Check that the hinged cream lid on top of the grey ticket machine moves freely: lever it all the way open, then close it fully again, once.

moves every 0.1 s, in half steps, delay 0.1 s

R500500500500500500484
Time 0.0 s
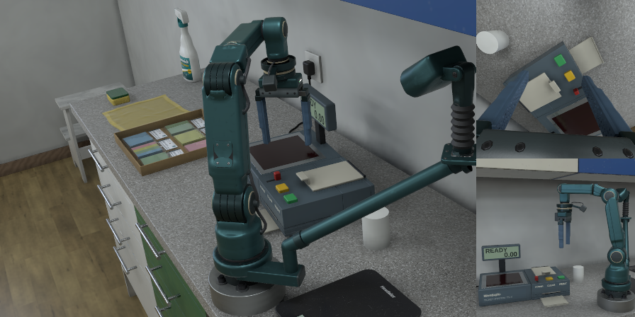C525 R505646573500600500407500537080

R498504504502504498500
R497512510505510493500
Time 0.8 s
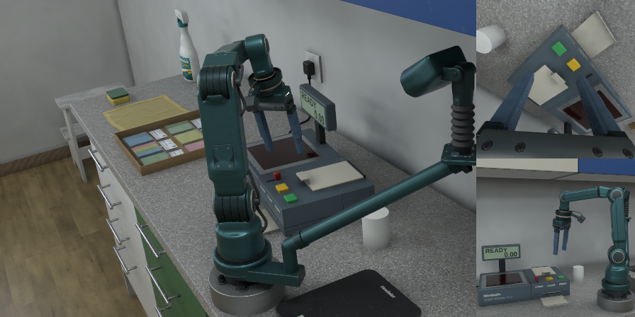C525 R503653579516598511417507555064

R493540535524536476500
R495538533524536476500
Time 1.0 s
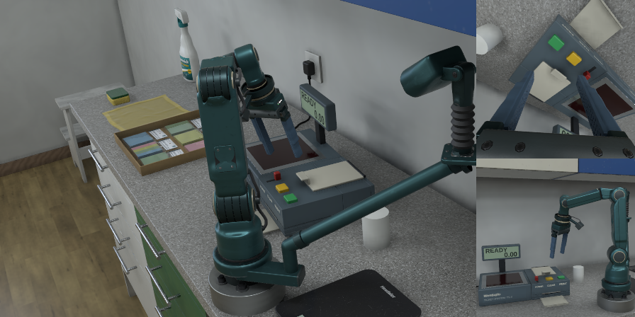C525 R502657582524596515424509564064

R497538532524536476500
R499538530524536476500
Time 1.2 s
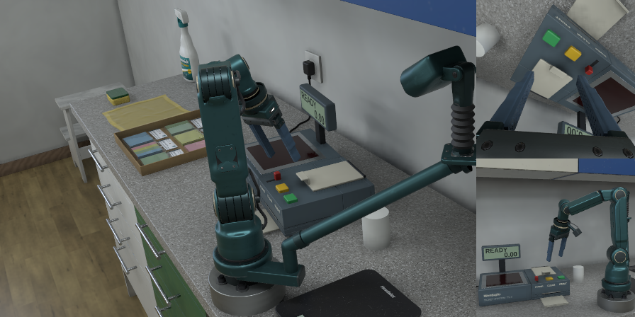C525 R502660585533593518431510572064

R500536528524536476500
R502534524524536476500
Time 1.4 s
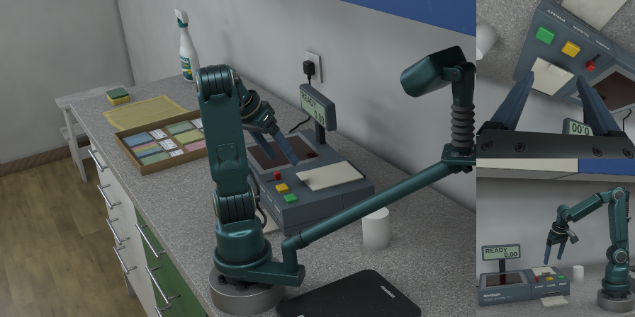C525 R502663587541589520440510579064

R506532522524536478500
R510530519524536478500
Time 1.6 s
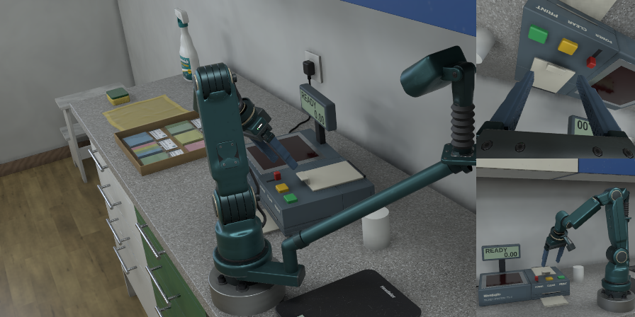C525 R502666589550584521448509585064

R512528517524534478500
R513524513520530480500
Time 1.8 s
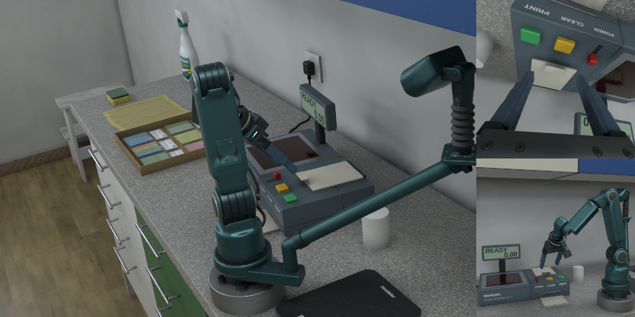C525 R503668591557579521458506590064

R513518509517524484500
R510512505513518489500
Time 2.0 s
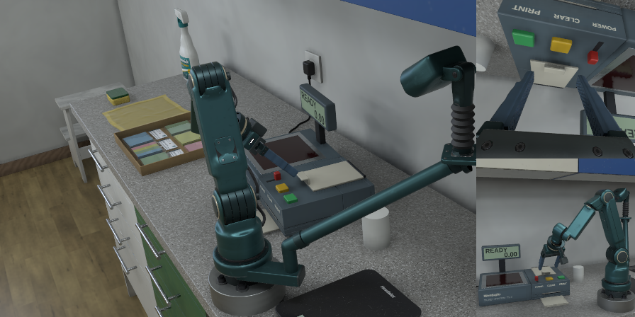C525 R504670592564574520466503594064

R506506503509512493500
hold
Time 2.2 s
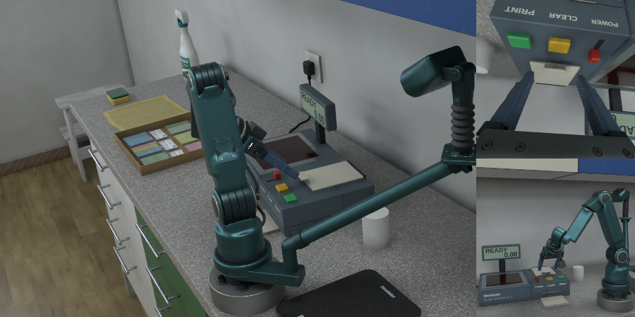C525 R505671592567572520471501596064

hold
R500500500
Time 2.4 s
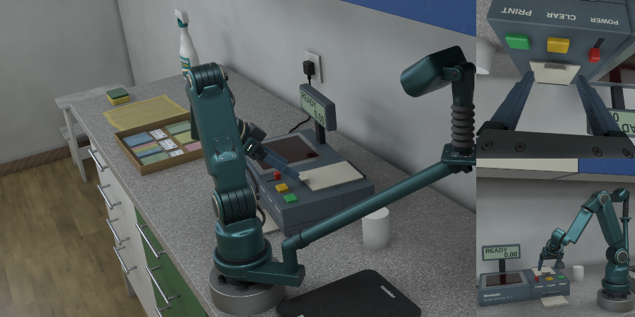C525 R505671593568571520472500596064

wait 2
R508508501
R516516503
R525524506
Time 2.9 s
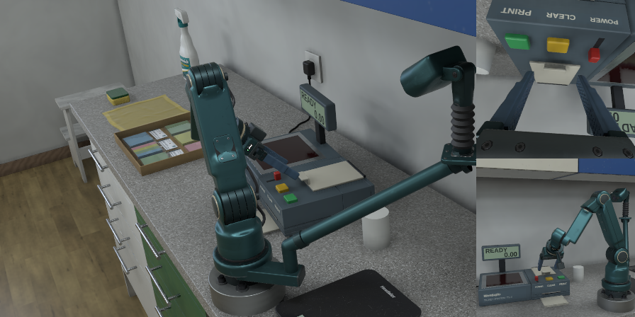C525 R505671593568571520472500596064

R527526506
R527524506
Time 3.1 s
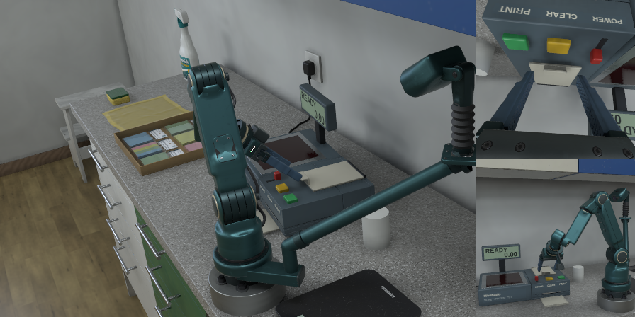C525 R507673593568571520472500596064

R523522506
R516518505
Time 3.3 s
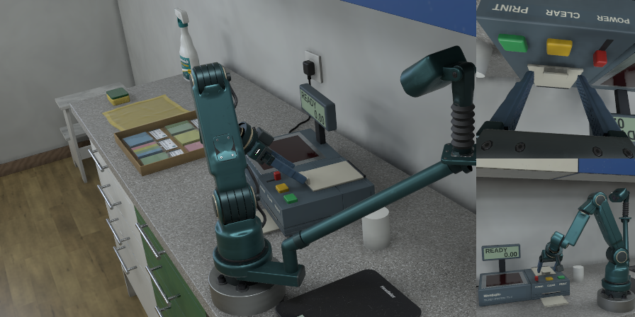C525 R510675593568571520472500596064

R512512503
R506508501
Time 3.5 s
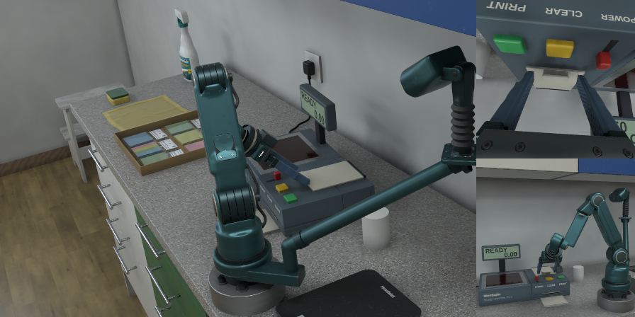C525 R511677594568571520472500596064

hold
hold
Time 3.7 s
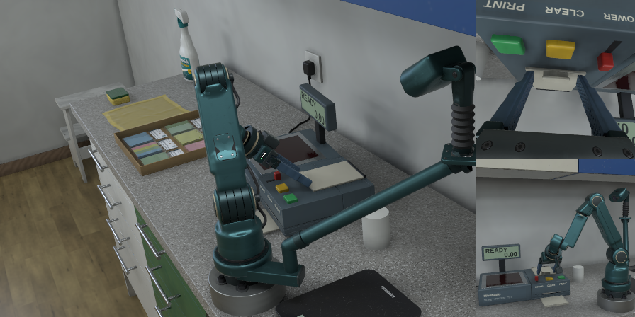C525 R512678594568571520472500596064

hold
R500500500500500500473
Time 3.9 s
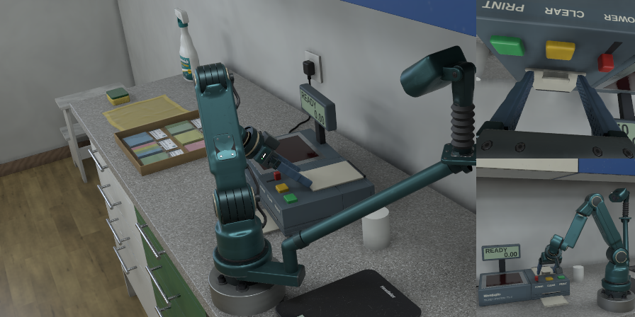C525 R512678594568571520472500596064

hold
R502500500
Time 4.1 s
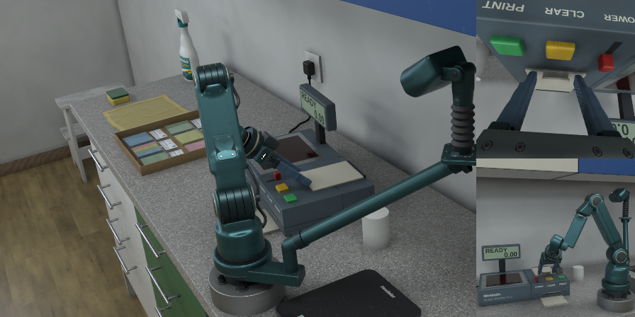C525 R512678594568571520472500596041

R502500500500500500496
hold
R502500500500500500495
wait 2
R502492500
R504484502
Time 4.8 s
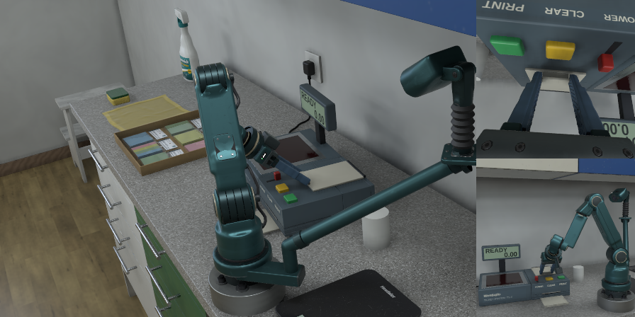C525 R512678594568571520472500596040

R508470501
R512456503500500500500
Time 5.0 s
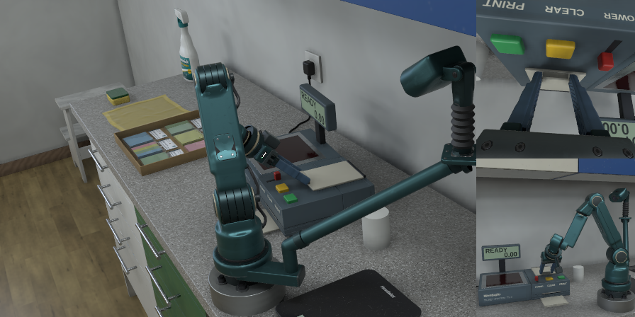C525 R512677594567571520472500596040

R523438506
R533426509498500500500
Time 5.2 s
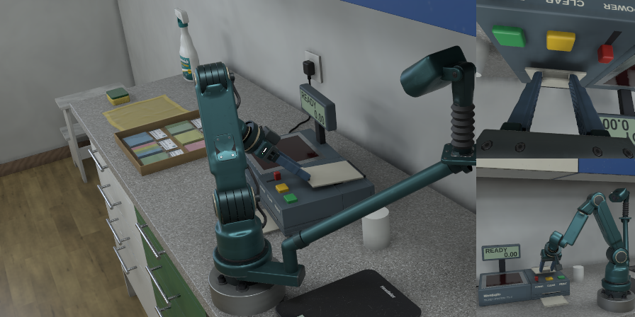C525 R513674594567572519473500596040

R547416514498500500500
R560416517
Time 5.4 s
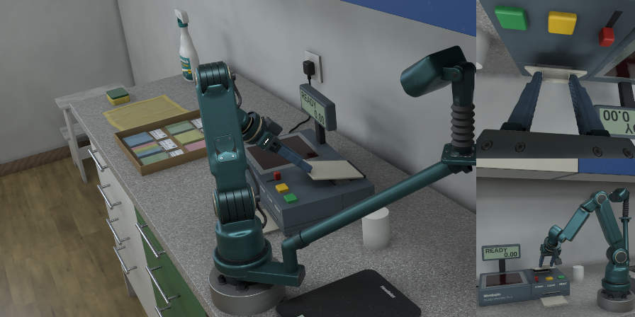C525 R515669595566572519472500596040

R572420522500500500500
R580428525500500500507
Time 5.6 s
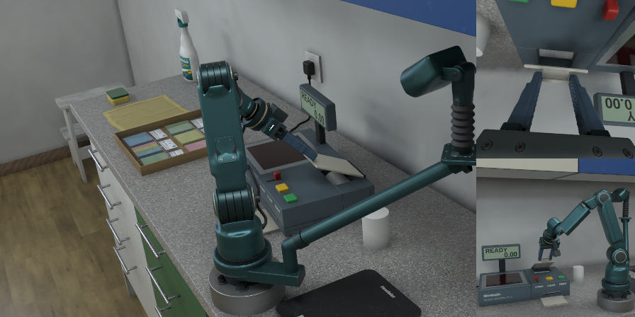C525 R519662596566573519472500596040

R589440526500500502505
R595452528
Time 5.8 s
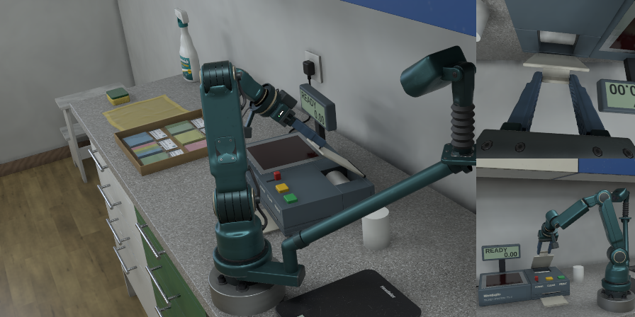C525 R525656598565573519472500596040

R597466530500500502507
R597478530
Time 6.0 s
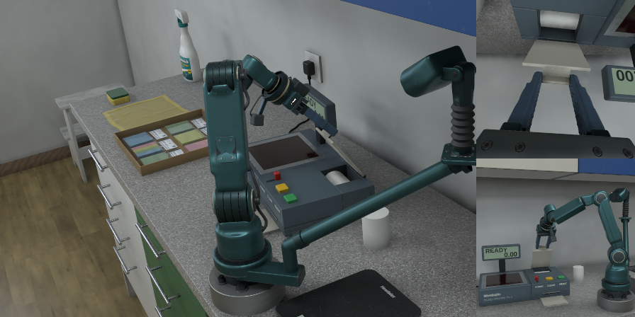C525 R532652600564574518473500596040

R593492528498500500505
R584500525500500500500
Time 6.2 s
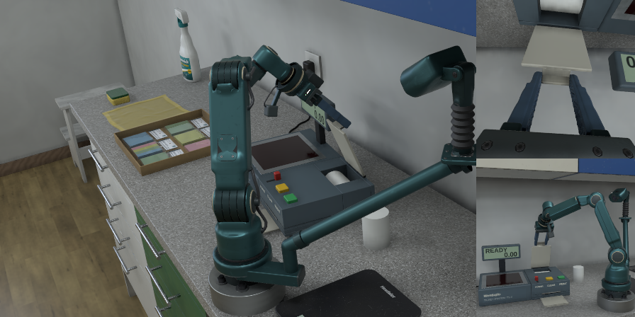C525 R540649602564575518472500596040

R572508522500500500500
R558512517
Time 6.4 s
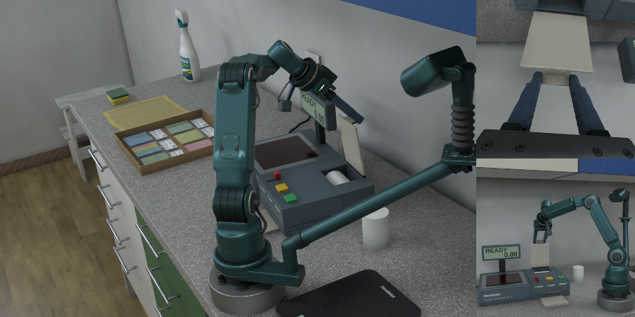C525 R547649604563575518472500596040

R543512514500500500500
R531510509
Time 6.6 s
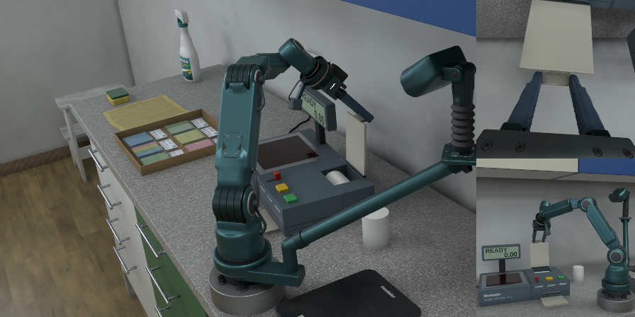C525 R552650606563575518473500596040

R521508506
R514506505
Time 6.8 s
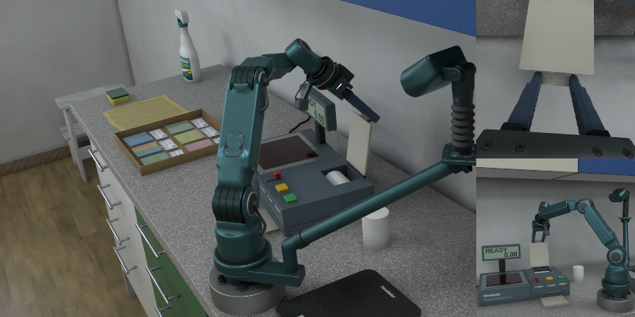C525 R555651606563576518472500596040

R510504503
R508504503
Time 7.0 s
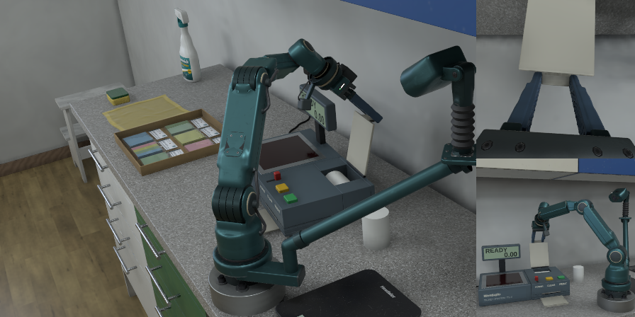C525 R556651607563576518472500596040

hold
R504502502
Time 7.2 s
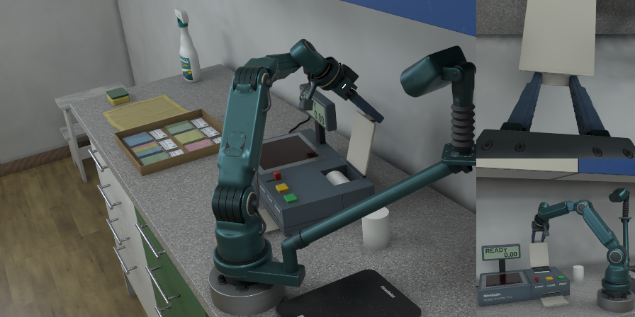C525 R557651607563576518472500596040

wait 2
R498498500
R488496497
R469490491500500498500
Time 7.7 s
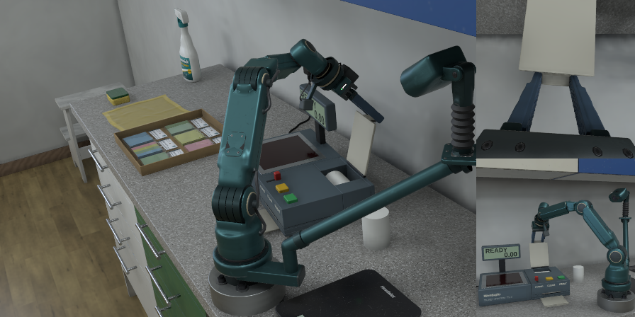C525 R557651607563576518473500596040

R448484484
R428486480500500498500
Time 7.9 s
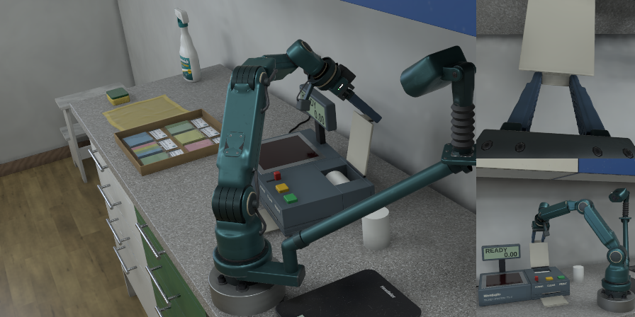C525 R555651606564575518473500596040

R416490475
R405500472500498498500
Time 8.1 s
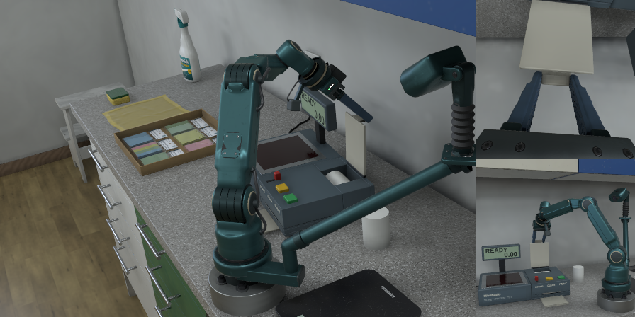C525 R549649605565574518473500596040

R399512471
R399526471500498498500
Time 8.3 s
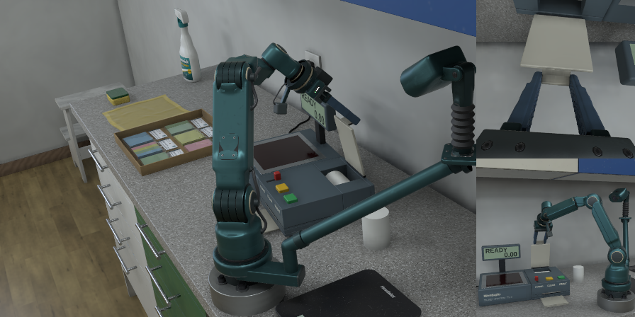C525 R541649602565573519473500596040

R403538472
R409552474500500498500
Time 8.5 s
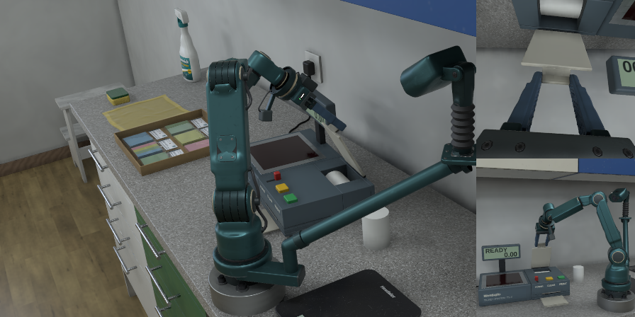C525 R533651600566573519473500596040

R416562475
R424572479500500500500
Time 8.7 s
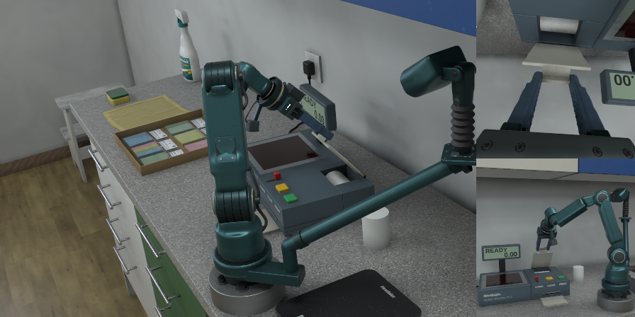C525 R526655598567572519473500596040

R436578482500500500500
R448578484
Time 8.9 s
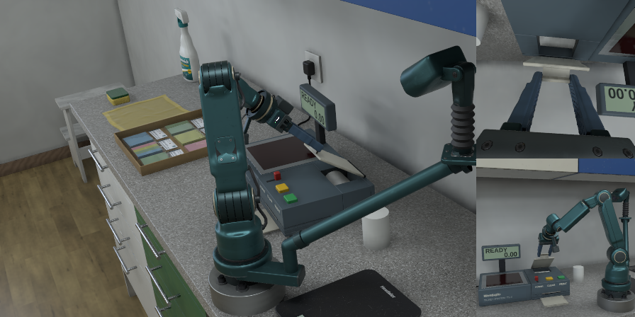C525 R520661596567571519473500596040

R461572487500500500500
R471562492
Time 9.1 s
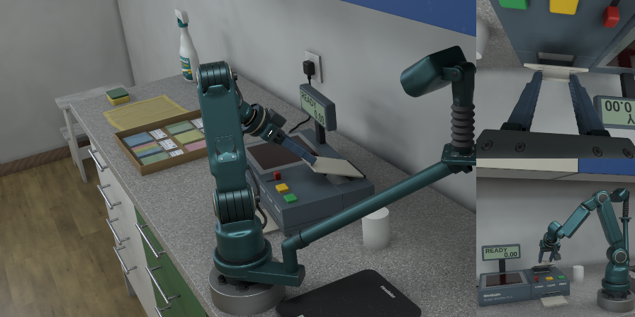C525 R516667595568571520473500596040

R481550494
R488536495498500502500
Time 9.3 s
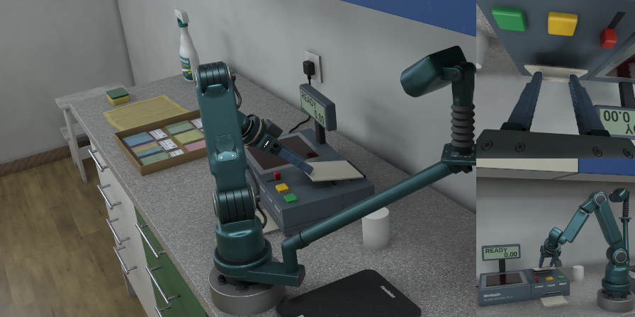C525 R514672595568570520473500596040

R492526497
R494518499
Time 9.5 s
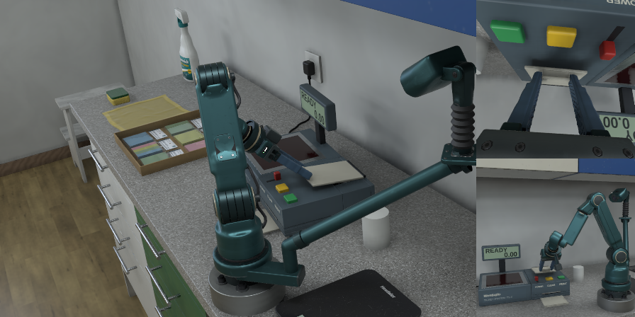C525 R513675595568570520473500596040

R494512499
R496508498
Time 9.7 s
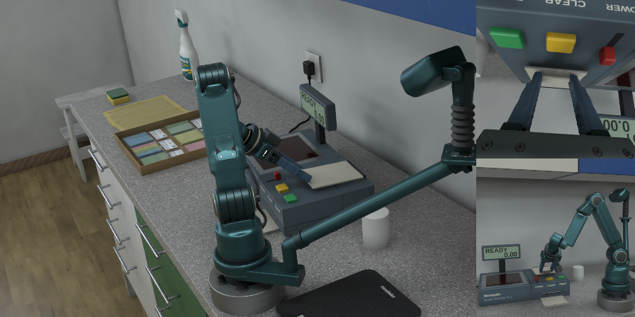C525 R513677594568570520473500596040

R496508498
hold
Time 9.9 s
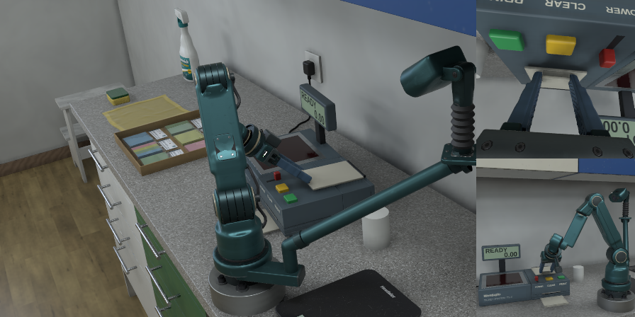C525 R513677594568570520473500596040

R496506498
R496506498
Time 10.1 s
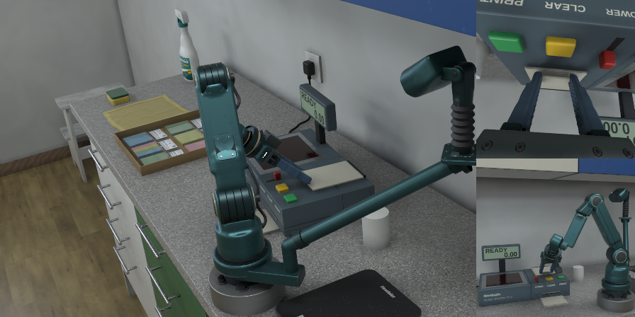C525 R513678594568570520473500596040

R496506498
R496506498
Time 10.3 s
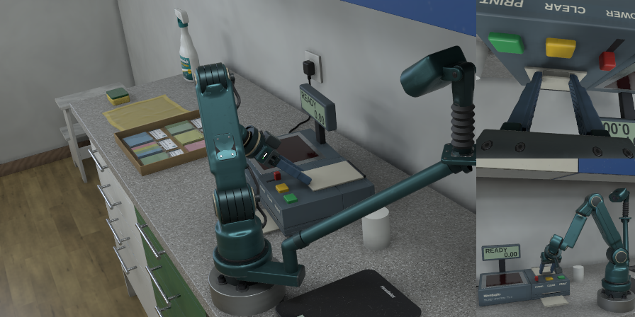C525 R513678594568570520473500596040

R496508498
hold
hold
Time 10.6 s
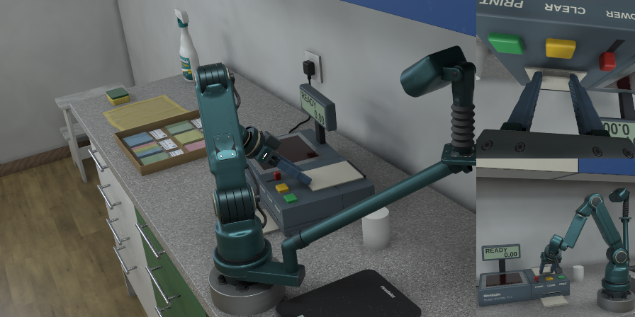C525 R513678594569570520473500596040

hold
R496506498498500502524
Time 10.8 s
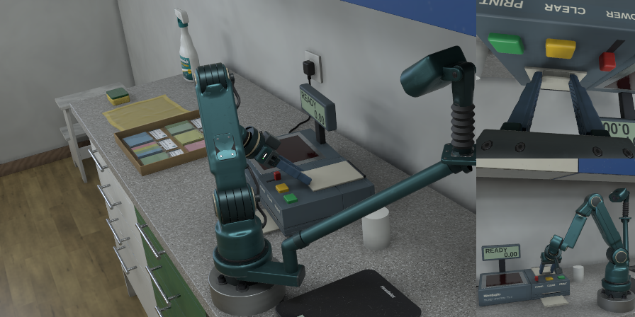C525 R513678594569570520473500596040

R496504498
R500498500
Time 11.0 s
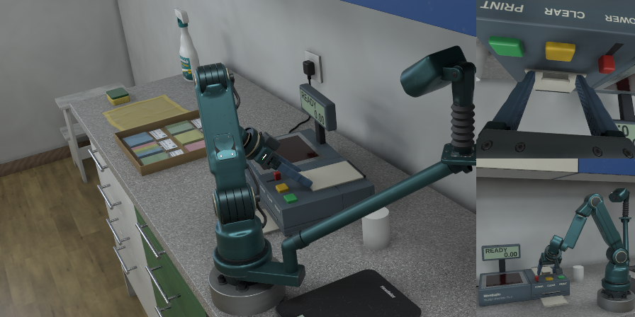C525 R512679594568571519472500596064

hold
hold
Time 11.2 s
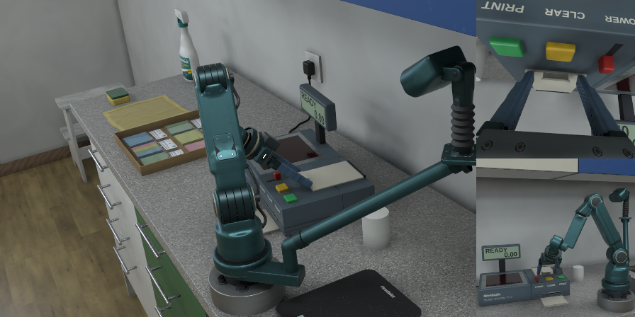C525 R512679594568571519472500596064

hold
hold
hold
